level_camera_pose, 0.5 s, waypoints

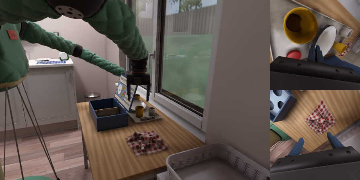R 18 280 817, -1 100 0, 99 1 -13, 80. L -20 470 1346, 22 83 -52, 32 -56 -76, 4. Base. Camera 531, 0 28 96, 100 0 0
R504570454499600500599501487080 L495618586522583448532444424004 B500500500

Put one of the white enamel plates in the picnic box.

L489596594523583450535445424000
